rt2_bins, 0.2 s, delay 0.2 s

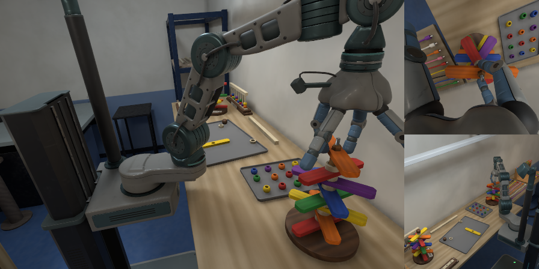R 514 -312 265, 0 0 -100, 92 40 0, 139, tips 0 -126 136, 33 0 164, 0 32 164, -126 0 136. Base. Camera 177 -643 498, 14 90 -42, 98 -19 -8

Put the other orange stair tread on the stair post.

0 128 128 124 128 128 128 40 128 128 128 128 128 128 128 128 128 128 128 128 128 128 128
